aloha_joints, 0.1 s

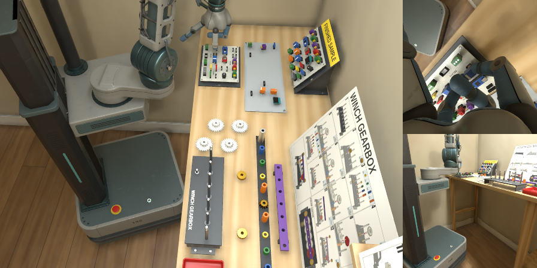R joints 24 -58 7 119 0 54 55, 476 112 846, 0 0 -100, 93 -36 0, 84, tips 0 -126 136, 16 0 156, 0 -23 110, -16 0 156. Torso joints 478. Base. Camera 114 -912 1725, 17 57 -81, 96 -29 -1
[0.419, -1.011, 0.116, 2.079, -0.006, 0.943, 0.961, 0.53, 0.000, -0.126, 0.136, 0.016, 0.000, 0.156, 0.000, -0.023, 0.110, -0.016, 0.000, 0.156, 0.478, 0.000, 0.000, 0.000]

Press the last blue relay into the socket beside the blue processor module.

[0.419, -1.010, 0.134, 2.091, -0.006, 0.916, 0.960, 0.53, 0.000, -0.126, 0.136, 0.002, 0.000, 0.148, 0.000, -0.023, 0.110, -0.002, 0.000, 0.148, 0.477, 0.000, 0.000, 0.000]
